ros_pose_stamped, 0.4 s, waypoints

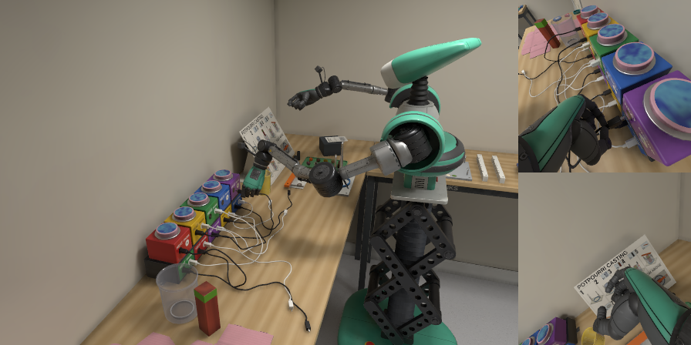R 552 -243 361, 51 72 -47, 75 -63 -16, 16, tips 17 25 107, 17 69 108, 7 44 74, -10 40 66, -21 39 60. L 632 158 99, 34 -25 -91, -2 -97 26, 0, tips 16 -38 106, 19 -53 108, 7 -45 63, -10 -43 57, -22 -42 51. Base. Camera 49 1494 895, 33 -84 -43, -94 -35 -4
right_pose: {position: {x: 0.5518, y: -0.2428, z: 0.3611}, orientation: {x: -0.794, y: -0.323, z: -0.432, w: 0.280}}
right_gripper: {position: 0.0160}
right_thumb: {thumb_x: 0.0174, thumb_y: 0.0253, thumb_z: 0.1066}
right_index: {index_x: 0.0172, index_y: 0.0685, index_z: 0.1078}
right_middle: {middle_x: 0.0066, middle_y: 0.0440, middle_z: 0.0743}
right_ring: {ring_x: -0.0099, ring_y: 0.0402, ring_z: 0.0661}
right_little: {little_x: -0.0214, little_y: 0.0393, little_z: 0.0599}
left_pose: {position: {x: 0.6325, y: 0.1585, z: 0.0987}, orientation: {x: 0.976, y: 0.015, z: 0.174, w: 0.130}}
left_gripper: {position: 0.0000}
left_thumb: {thumb_x: 0.0164, thumb_y: -0.0385, thumb_z: 0.1063}
left_index: {index_x: 0.0188, index_y: -0.0535, index_z: 0.1084}
left_middle: {middle_x: 0.0066, middle_y: -0.0449, middle_z: 0.0634}
left_ring: {ring_x: -0.0099, ring_y: -0.0432, ring_z: 0.0568}
left_little: {little_x: -0.0217, little_y: -0.0415, little_z: 0.0512}
base: {forward: 0.0000, left: 0.0000, turn_left: 0.000}

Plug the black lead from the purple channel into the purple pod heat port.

right_pose: {position: {x: 0.5514, y: -0.2426, z: 0.3613}, orientation: {x: -0.794, y: -0.323, z: -0.432, w: 0.279}}
right_gripper: {position: 0.0161}
right_thumb: {thumb_x: 0.0174, thumb_y: 0.0251, thumb_z: 0.1066}
right_middle: {middle_x: 0.0066, middle_y: 0.0440, middle_z: 0.0744}
right_ring: {ring_x: -0.0099, ring_y: 0.0402, ring_z: 0.0662}
right_little: {little_x: -0.0212, little_y: 0.0393, little_z: 0.0600}
left_pose: {position: {x: 0.6341, y: 0.1590, z: 0.0990}, orientation: {x: 0.979, y: 0.010, z: 0.159, w: 0.129}}
left_thumb: {thumb_x: 0.0176, thumb_y: -0.0452, thumb_z: 0.1032}
left_index: {index_x: 0.0197, index_y: -0.0480, index_z: 0.1051}
left_middle: {middle_x: 0.0066, middle_y: -0.0447, middle_z: 0.0628}
left_ring: {ring_x: -0.0100, ring_y: -0.0433, ring_z: 0.0569}
left_little: {little_x: -0.0213, little_y: -0.0415, little_z: 0.0514}
base: {forward: -0.0001, left: 0.0000, turn_left: 0.000}
